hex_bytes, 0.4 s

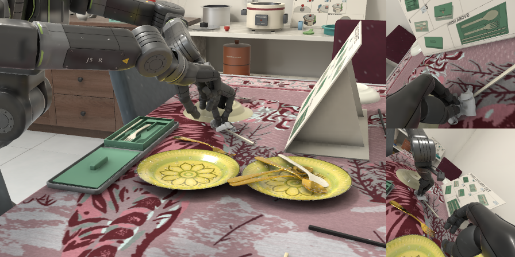R 13 309 1046, 22 94 26, 60 -34 72, 18, tips 15 31 124, 24 64 125, 7 63 125, -10 41 66, -21 39 59. L 72 429 1331, 0 100 0, -90 0 -43, 0, tips 19 -40 125, 25 -51 126, 6 -43 123, -10 -43 56, -22 -42 51. Base. Camera 1197, 0 32 95, 100 1 0

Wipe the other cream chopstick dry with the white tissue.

800800800800800800D078008008008008008008008008008008008008008008007547FF805800800800FFF8017FE7FF7FF7F48008027FF80A800800800800800800800800800
